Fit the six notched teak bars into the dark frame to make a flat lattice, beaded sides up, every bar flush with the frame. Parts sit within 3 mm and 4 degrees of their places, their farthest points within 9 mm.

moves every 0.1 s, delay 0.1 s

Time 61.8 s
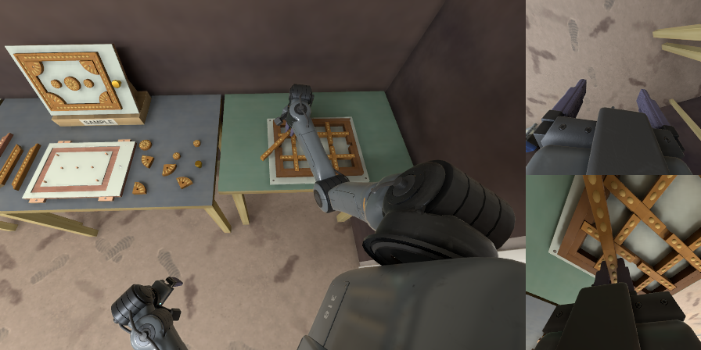C564 R531685396496600505569506428016e551643307 L417703239500600500554500584094e482649176 E442564

R528499492501519501500e511506486
R529500491501519501500
R529500492501519500500
R529500493501518500500
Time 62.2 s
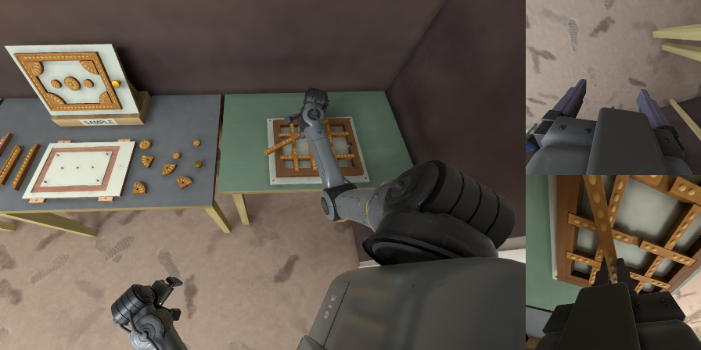C564 R542685393497600507548507413016e555644302 L417703239500600500554500584094e482649176 E442564

R529500492501518500500
R528501492501519500500
R528504492501519500500
R525507493501517500500
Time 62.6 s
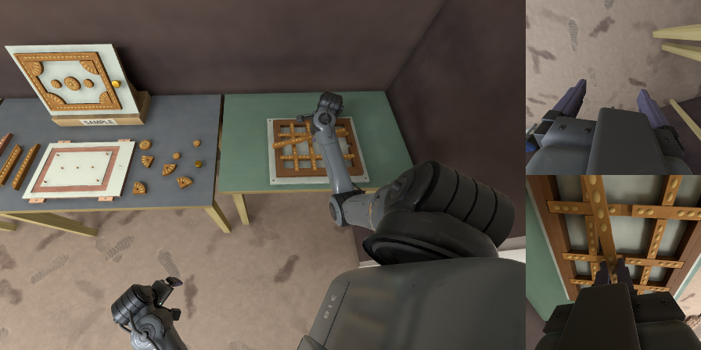C564 R557685389499600509517509402016e562646297 L417703239500600500554500584094e482649176 E442564

R518512495501511500500
R509515497501506500500
R503510499
hold
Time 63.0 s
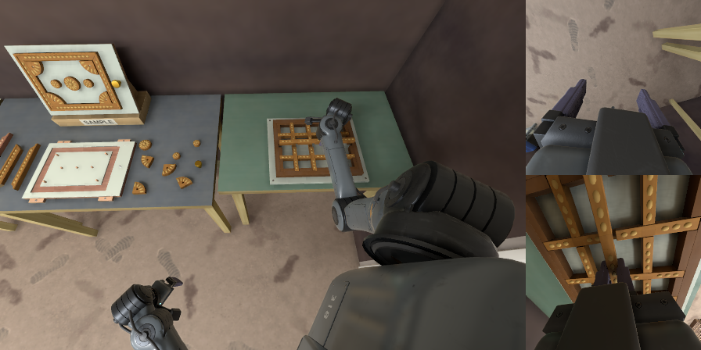C564 R563690387500599511503511401016e561647295 L417703239500600500554500584094e482649176 E442564

hold
hold
R500500500
R500501500499500500500
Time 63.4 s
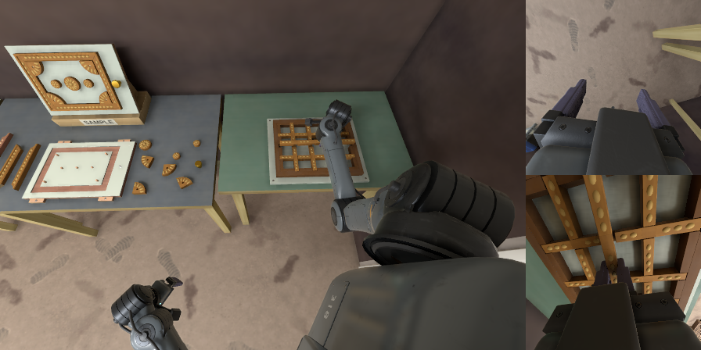C564 R563691387501599511502511401016e561647294 L417703239500600500554500584094e482649176 E442564

R500503500498500500500
R500504500
R500504500499500499500
R499503499500499499500
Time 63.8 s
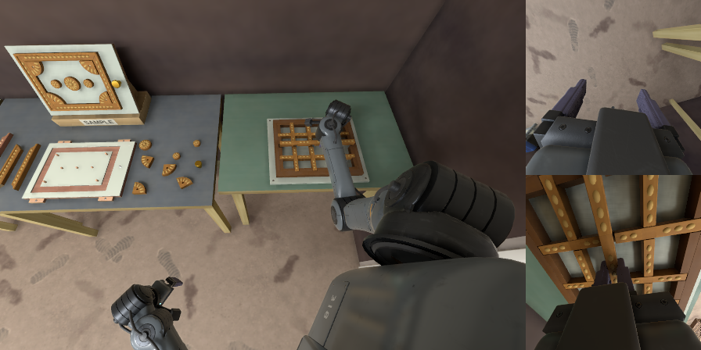C564 R563692387501600509502509400016e561646295 L417703239500600500554500584094e482649176 E442564

R500502498
R499502498
R497501499
R496502500
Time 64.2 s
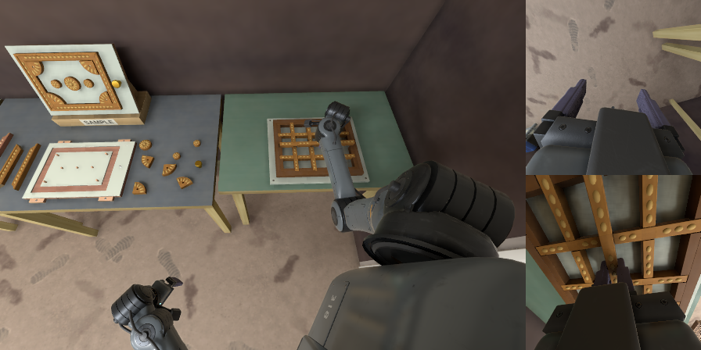C564 R563693386502600509503509400016e561647295 L417703239500600500554500584094e482649176 E442564

R497503500499499501500
R499503499
R499503497498500501500
R499503497496501501500
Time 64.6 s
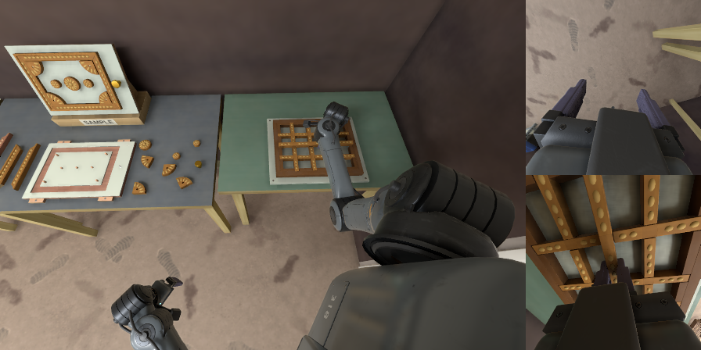C564 R562694386501600508503508400016e560647295 L417703239500600500554500584094e482649176 E442564

R499505497493501501500
R499506497493500501500
R499507498495500500500
R500507498497500500500
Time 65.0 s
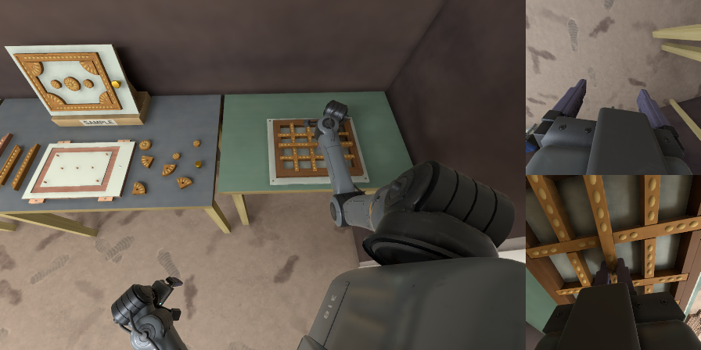C564 R562695386500600501502501400016e561646298 L417703239500600500554500584094e482649176 E442564

R500506498
R500506499499500500519
hold
R501501499
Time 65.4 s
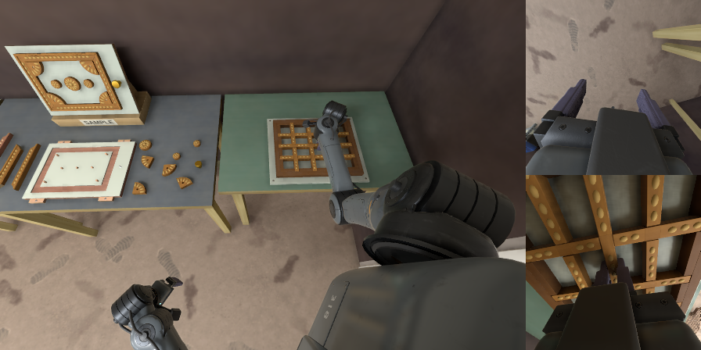C564 R562697386500600499502499400016e560645300 L417703239500600500554500584094e482649176 E442564

hold
hold
hold
hold
hold
